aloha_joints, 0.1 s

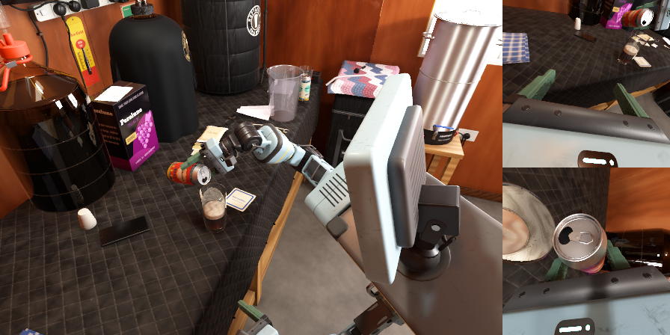R joints -8 65 76 125 -107 67 -72, 439 -558 184, 88 -9 -47, 46 -7 88, 63. L joints 110 26 -68 112 70 -42 14, 510 -99 147, 28 -89 -37, -95 -30 0, 110. Torso joints 308. Camera 578 208 789, -32 -72 -61, -91 41 0
[1.912, 0.449, -1.190, 1.954, 1.214, -0.729, 0.251, 1.00, -0.139, 1.128, 1.326, 2.186, -1.862, 1.162, -1.262, 0.58, 0.308]

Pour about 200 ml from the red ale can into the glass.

[1.913, 0.449, -1.190, 1.954, 1.213, -0.729, 0.251, 1.00, -0.137, 1.087, 1.307, 2.238, -1.958, 1.092, -1.297, 0.52, 0.308]
